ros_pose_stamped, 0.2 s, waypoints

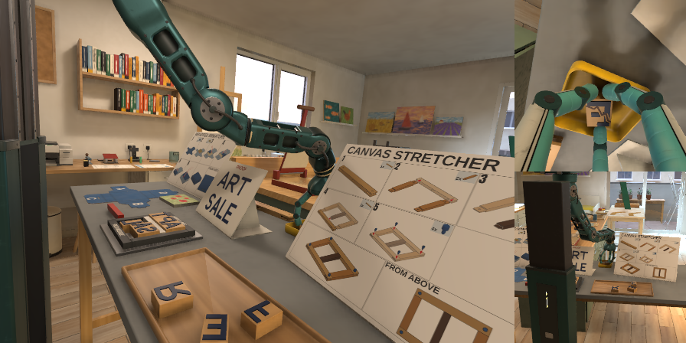R 588 -85 30, -4 4 -100, -99 -14 3, 39, tips 0 -12 153, 10 6 153, -51 30 153. Base. Camera 104 -654 271, 44 89 -14, 90 -43 7
pose: {position: {x: 0.5884, y: -0.0852, z: 0.0297}, orientation: {x: -0.754, y: 0.656, z: 0.028, w: 0.004}}
gripper: {position: 0.0390}
thumb: {thumb_x: 0.0000, thumb_y: -0.0121, thumb_z: 0.1528}
index: {index_x: 0.0105, index_y: 0.0060, index_z: 0.1529}
middle: {middle_x: -0.0513, middle_y: 0.0296, middle_z: 0.1531}
base: {forward: 0.0000, left: 0.0000, turn_left: 0.000}

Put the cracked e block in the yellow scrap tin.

pose: {position: {x: 0.5882, y: -0.0852, z: 0.0283}, orientation: {x: -0.754, y: 0.656, z: 0.029, w: 0.004}}
gripper: {position: 0.0469}
thumb: {thumb_x: 0.0000, thumb_y: -0.0112, thumb_z: 0.1525}
index: {index_x: 0.0098, index_y: 0.0052, index_z: 0.1528}
middle: {middle_x: -0.0635, middle_y: 0.0367, middle_z: 0.1515}
